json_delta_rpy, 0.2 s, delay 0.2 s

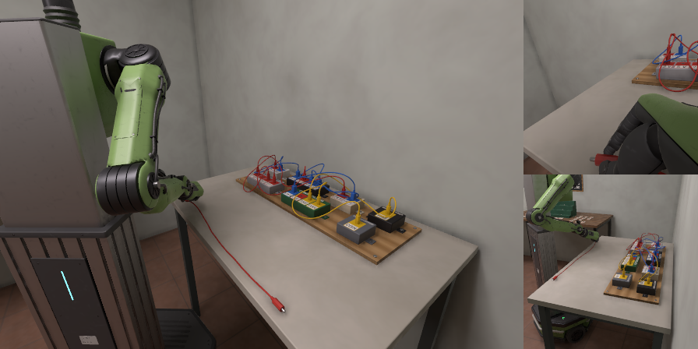R 250 -149 835, 44 52 -73, 80 -59 6, 0, tips 15 37 123, 16 60 127, 6 44 64, -10 38 59. Base. Camera -607 -494 1258, 93 5 -36, 4 -100 -2

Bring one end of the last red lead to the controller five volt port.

{"arm": {"position": {"x": 7.7, "y": -12.1, "z": 12.8}, "rotation": {"roll": -4.4, "pitch": -7.5, "yaw": 12.6}}}
